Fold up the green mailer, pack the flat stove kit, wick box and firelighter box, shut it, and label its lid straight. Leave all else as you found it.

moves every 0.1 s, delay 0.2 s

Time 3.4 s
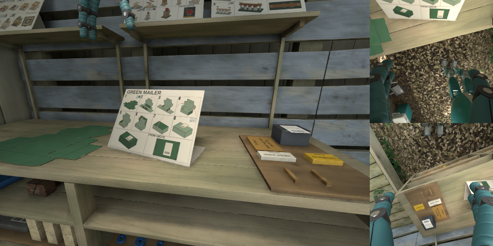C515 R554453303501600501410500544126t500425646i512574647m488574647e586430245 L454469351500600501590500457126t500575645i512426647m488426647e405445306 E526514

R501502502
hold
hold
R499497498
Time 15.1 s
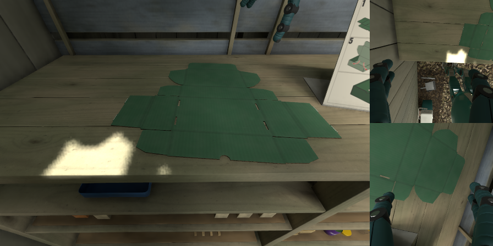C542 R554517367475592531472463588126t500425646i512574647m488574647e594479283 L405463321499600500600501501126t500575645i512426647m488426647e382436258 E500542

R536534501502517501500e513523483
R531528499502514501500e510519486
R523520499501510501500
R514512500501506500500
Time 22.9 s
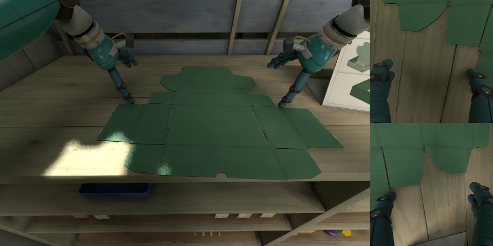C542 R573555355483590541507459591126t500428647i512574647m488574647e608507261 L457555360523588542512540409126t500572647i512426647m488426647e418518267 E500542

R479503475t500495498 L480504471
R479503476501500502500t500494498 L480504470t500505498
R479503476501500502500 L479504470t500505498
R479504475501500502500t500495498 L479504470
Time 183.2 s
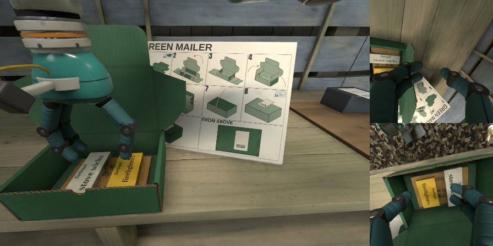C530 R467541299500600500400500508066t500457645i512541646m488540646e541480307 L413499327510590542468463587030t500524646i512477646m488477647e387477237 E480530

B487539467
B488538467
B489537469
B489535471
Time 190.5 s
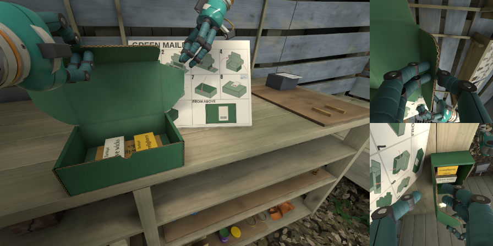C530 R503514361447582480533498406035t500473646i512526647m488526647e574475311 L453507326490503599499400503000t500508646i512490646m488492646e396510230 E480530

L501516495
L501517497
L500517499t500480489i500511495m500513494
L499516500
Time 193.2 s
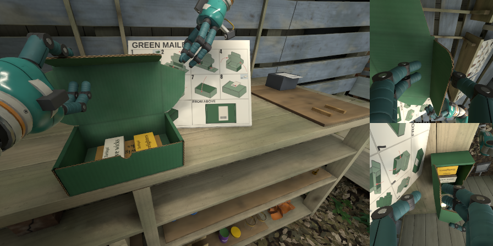C530 R503514361447582480533498406035t500473646i512526647m488526647e574474311 L448515322489497599502400497040t500532645i512474647m488474647e393515221 E480530

L470487497472501490500t500498500
L473489499472501489500
L474491500473501488500
L479496503474502486500
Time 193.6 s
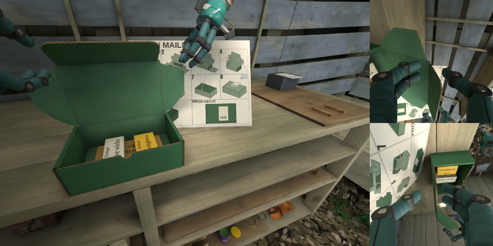C530 R503514361447582479533498406035t500473646i512526647m488526647e574475311 L433508320492534594489406533035t500527645i512474647m488474647e380491219 E480530

L484502507475503483500
L487506509476504482500
L489507510477505481500
L490507511478505481500
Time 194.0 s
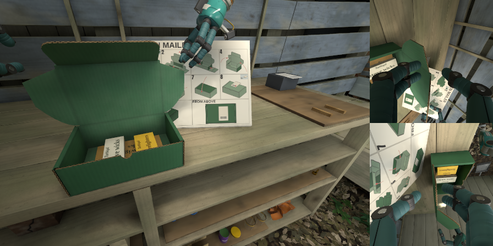C530 R503514361447582480533498406035t500473646i512526647m488526647e574475311 L424507321504567574473429565035t500527645i512474647m488474647e377473218 E480530

L489507511478504481500
L489508510478504481500
L489508510479504482500
L491508509481504484500
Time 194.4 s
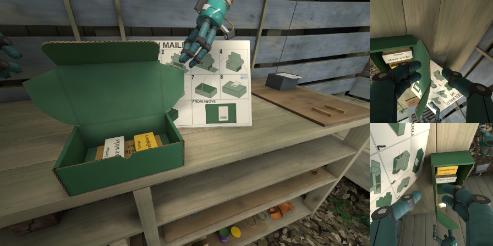C530 R503514361447582480533498406035t500473646i512526647m488526647e574475311 L419511325529583549463463585035t500527645i512474647m488474647e380472226 E480530

L492506508485503487500
L495504505491502492500
hold
L499501500499500500500
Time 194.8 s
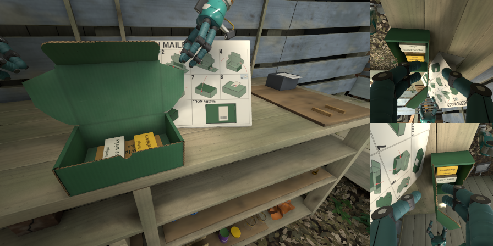C530 R503514361447582480533498406035t500473646i512526647m488526647e574474311 L416514328551583523463497593035t500527645i512474647m488474647e390474241 E480530

hold
hold
R496507495502500501500t500503500i500498500m500498500 L505507499502499501500t500498500i500502500m500503500
R492514490504501501500t500505500i500495500m500495500 L511515499503499502500t500496500i500505500m500506500
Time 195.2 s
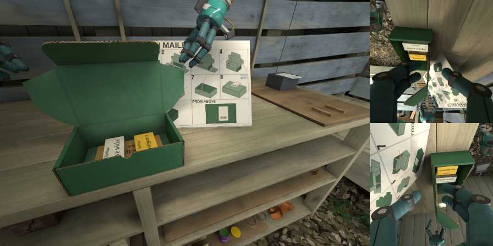C530 R503514361447582480533498406035t500473646i512526647m488526647e574475311 L415514328554582520464501593035t500527645i512474647m488474647e392474243 E480530

R490519490504501501500t500505500 L513519500503500501500t500496500
R488518493502501501500t500501500i500499500m500499500 L513519503t500499500i500501500m500501500
R488519495t500506498i500496499m500496499 L512519505t500495499i500504499m500505499
R489517497t500501500i500498500m500498500e496505500 L511516505t500498500i500502500m500501500
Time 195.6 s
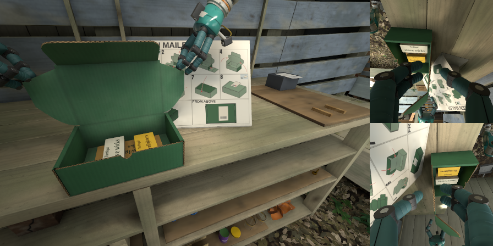C530 R500519358446582484532502405028t500477646i512522647m488522647e578478310 L419519328552582523463497593028t500524645i512478647m488479647e390477241 E480530

R493510498t500504499i500497499m500497499e497502500 L506509502t500496499i500504499m500504499
Rt500507498i500494499m500494499 Lt500500501i500500501m500499500
Rt500499501i500500501m500500501 L500500500
Rt500496501i500502501
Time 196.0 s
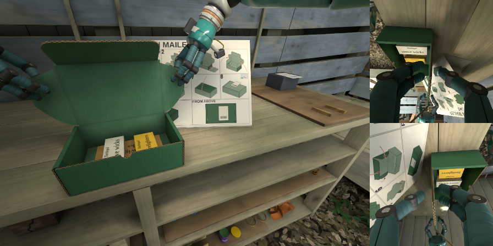C530 R496525357445582484532503405022t500480645i512520646m488520646e576481309 L423525330553582523464497593022t500520645i512481646m488481647e392481242 E480530

Rm500503501
hold
L499499500
hold
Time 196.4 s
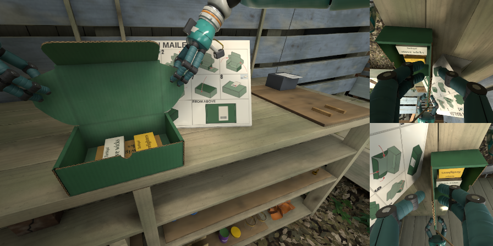C530 R496525357445582484532503405022t500480645i512519647m488519647e576481309 L423526330553582523464497593023t500521646i512480647m488481646e392481242 E480530

hold
hold
Rt500505500i500495500m500494500 Lt500494500i500506500m500505500
hold
Ri500495500m500494500 Lt500494500i500506500m500505500
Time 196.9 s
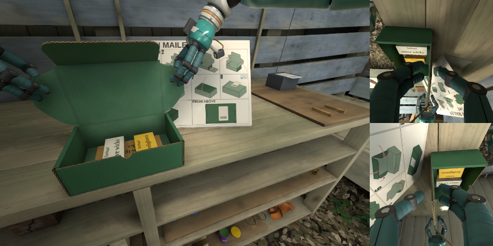C530 R496525357445582484532503405024t500479645i512520647m488520647e576481309 L423525330553582523464497593023t500521646i512480647m488481646e392481242 E480530

Rt500505500i500495500m500494500 Lt500494500i500506499m500505500
Ri500495500m500494500 Lt500494500i500506499m500505500
Rt500504500i500495500m500494500 Lt500494500i500506500m500505500
Rt500505500i500495500m500494500 Lt500494500i500505500m500505500
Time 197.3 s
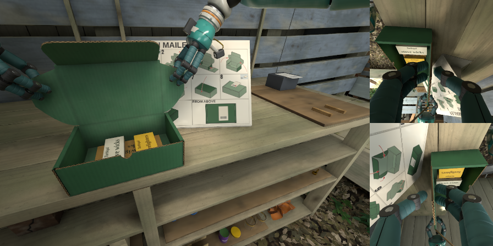C530 R496525357445582484532503405010t500485645i512514647m488513647e576481309 L423525330553582523464497593008t500512646i512488647m488487647e392481242 E480530

Ri500495500m500497499 Li500505500m500505500
Rt500505500i500494500m500499499 Lt500500499i500500499m500505500
Rt500501500i500499500m500497499 Lt500495497i500504498m500503498
Rt500506497i500496497m500493497 Lt500488494i500508496m500506496
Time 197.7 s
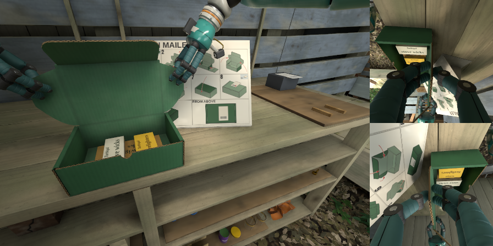C530 R496525357445582484532503405001t500490646i512508647m488508647e576481309 L423525330553582523464497593000t500509647i512492647m488491647e392481242 E480530

Rt500511494i500491495m500488495 Lt500482492i500512495m500510495
Rt500515492i500488494m500486494 Lt500482491i500513494m500511495
Lt500484492
R501500500500502500500 L500500499500497500500
R501500498500506500500 L501500497500493500500
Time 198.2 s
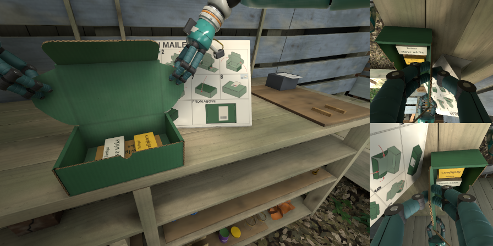C530 R496525357445582484532503405000t500492645i512506646m488507647e576481309 L423525330553582523464497593000t500507645i512492646m488492646e392481242 E480530

R502500496500512500500 L502500494500488500500
R502500493500517501500 L504500493500482499500
R502500492500521501500 L505500492500479499500e483496477
R501500491500523500500 L506500492500478500500
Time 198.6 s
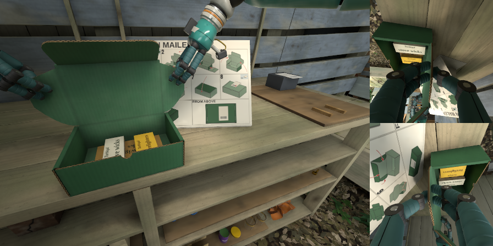C530 R496525356444582491520503402000t500492645i512506646m488507647e580482308 L424526329549582530451497587000t500507645i512492646m488492646e389481238 E480530

R500500490500524500500 L507500492500476500500
R498501489500525501500i500491496m500486494 L508500493500475499500
R497501488499526501500 L510500493500475498500i500511495m500513494
R496501488499526501500 L511500494500474498500
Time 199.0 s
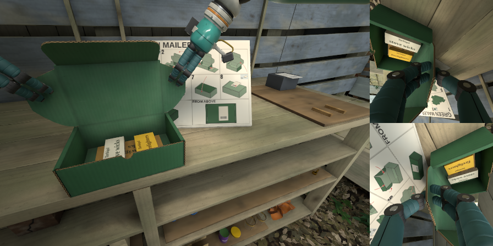C530 R497525352444582511486504401000t500491645i512505646m488507647e591481306 L426526326536582545425497566000t500507645i512493646m488491646e383479229 E480530

R494501489499526501500 L511500496500474499500
R493501490499526501500 L512500497500474499500
R492501491499526501500 L512500498500474499500
R491501492499526501500 L512501500500474499500
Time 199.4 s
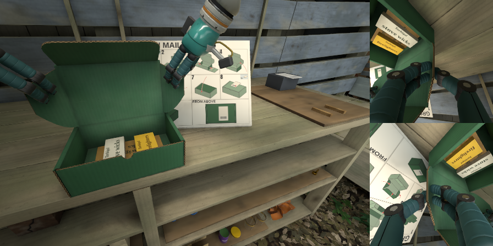C530 R495525348450581531450503413000t500491645i512505646m488507647e595480304 L429526324518581556406498534000t500507646i512493646m488492646e381477227 E480530

R490500493500526501500 L512500501501474499500
R490501494500526500500 L512500501501474500500
R490501494500526500500e468504508 L512500503500474500500
R489501495499525500500 L511501504500475499500
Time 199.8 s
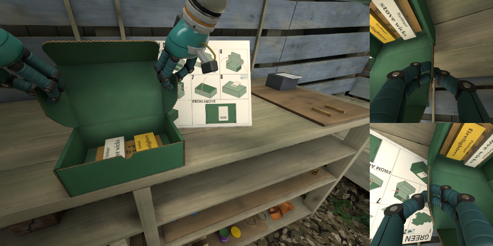C530 R493525345464580548421502438000t500491645i512505646m488506647e589482306 L433525323497580560400499496000t500507646i512493646m488492646e384480232 E480530

R490501496500523501500 L510501503501478500500
R493502495502520501500 L509502501502481501500
R496504493505514502500 L508504498505486501500
R499506492508508503500 L507506494508492503500
